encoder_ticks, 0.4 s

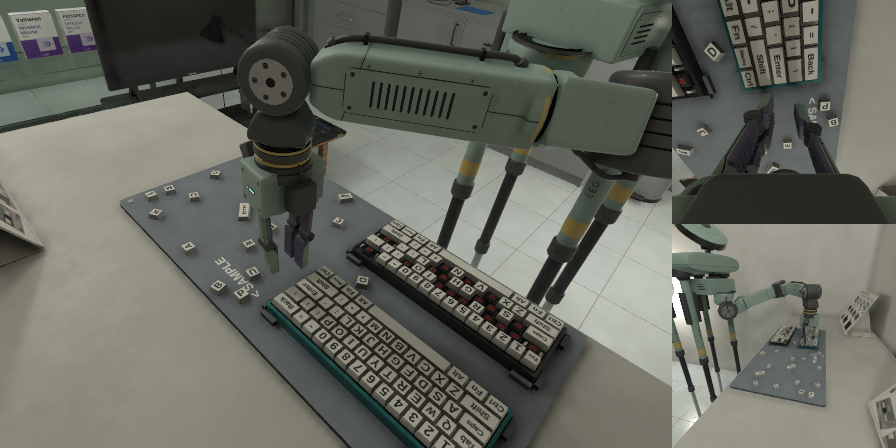R joints -50 108 88 97 -108 -90 -139, 738 -7 62, -1 0 -100, 100 1 -1, 26. Torso joints 618. Camera 949 334 440, -51 -59 -62, -79 60 8
1484,3274,3046,3156,817,1018,469,26,618

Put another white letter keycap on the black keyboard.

1568,3265,3064,3075,831,1015,480,26,618
